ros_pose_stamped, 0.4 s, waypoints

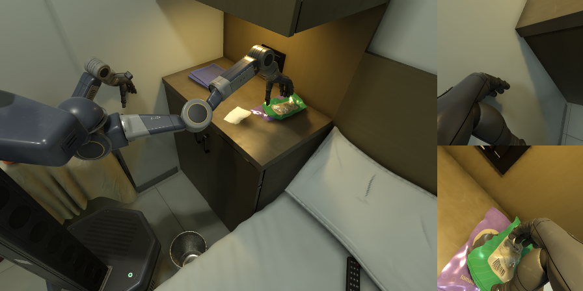R 517 -748 869, -7 -11 -99, 76 -65 2, 81, tips 15 -1 124, 21 94 126, 4 94 125, -12 95 122, -28 96 106. L 529 -76 797, 0 0 -100, -100 0 0, 96, tips 15 12 123, 21 -106 124, 4 -106 125, -13 -107 122, -28 -104 102. Camera -321 -631 1417, 69 10 -72, 14 -99 0
right_pose: {position: {x: 0.5170, y: -0.7481, z: 0.8692}, orientation: {x: 0.907, y: 0.415, z: -0.057, w: 0.035}}
right_gripper: {position: 0.0805}
right_thumb: {thumb_x: 0.0152, thumb_y: -0.0011, thumb_z: 0.1239}
right_index: {index_x: 0.0209, index_y: 0.0944, index_z: 0.1255}
right_middle: {middle_x: 0.0041, middle_y: 0.0944, middle_z: 0.1252}
right_ring: {ring_x: -0.0122, ring_y: 0.0953, ring_z: 0.1215}
right_little: {little_x: -0.0276, little_y: 0.0957, little_z: 0.1063}
left_pose: {position: {x: 0.5288, y: -0.0758, z: 0.7968}, orientation: {x: 0.707, y: -0.707, z: -0.001, w: 0.000}}
left_gripper: {position: 0.0960}
left_thumb: {thumb_x: 0.0150, thumb_y: 0.0120, thumb_z: 0.1231}
left_index: {index_x: 0.0211, index_y: -0.1056, index_z: 0.1242}
left_middle: {middle_x: 0.0040, middle_y: -0.1062, middle_z: 0.1253}
left_ring: {ring_x: -0.0126, ring_y: -0.1069, ring_z: 0.1215}
left_little: {little_x: -0.0282, little_y: -0.1044, little_z: 0.1022}

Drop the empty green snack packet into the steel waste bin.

right_pose: {position: {x: 0.5268, y: -0.7587, z: 0.8192}, orientation: {x: 0.907, y: 0.415, z: -0.058, w: 0.039}}
right_thumb: {thumb_x: 0.0153, thumb_y: -0.0020, thumb_z: 0.1243}
right_index: {index_x: 0.0209, index_y: 0.0948, index_z: 0.1259}
right_middle: {middle_x: 0.0041, middle_y: 0.0941, middle_z: 0.1252}
right_little: {little_x: -0.0276, little_y: 0.0966, little_z: 0.1068}
left_pose: {position: {x: 0.5285, y: -0.0760, z: 0.7970}, orientation: {x: 0.707, y: -0.707, z: -0.001, w: 0.000}}
